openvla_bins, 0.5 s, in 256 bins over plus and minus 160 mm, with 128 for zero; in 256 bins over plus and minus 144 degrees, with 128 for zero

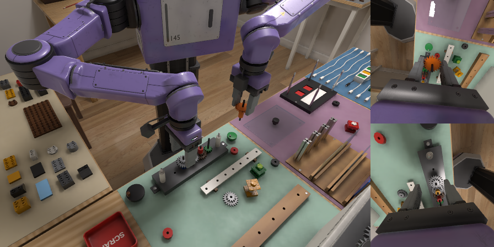R -6 84 626, 0 72 70, -58 -57 58, 58. L 171 -53 671, 0 71 70, 62 56 -56, 42. Base. Camera 1404, 0 -71 -71

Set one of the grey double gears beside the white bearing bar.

129 143 145 128 128 128 156 136 125 132 128 128 128 88 128 128 128
